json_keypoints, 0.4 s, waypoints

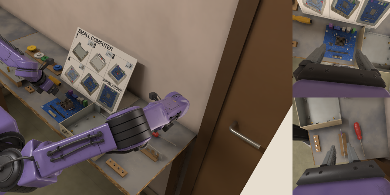R 573 -273 147, -1 41 -91, 100 1 -1, 36. L 446 181 136, 50 0 -87, 1 -100 0, 94. Base. Camera -56 -701 974, 60 45 -66, 65 -75 8
{"right": {"points": [574.0, -322.5, 256.0, 544.8, -273.5, 146.8, 600.8, -272.9, 146.4]}, "left": {"points": [386.7, 181.1, 239.8, 446.7, 124.0, 135.9, 446.0, 238.0, 135.4]}, "base": [0.0, 0.0, 0.000]}

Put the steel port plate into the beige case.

{"right": {"points": [572.1, -319.0, 225.2, 544.0, -268.4, 116.4, 600.0, -268.3, 116.4]}, "left": {"points": [386.7, 181.2, 240.0, 446.7, 124.2, 136.1, 446.0, 238.2, 135.7]}, "base": [0.2, 0.0, 0.000]}
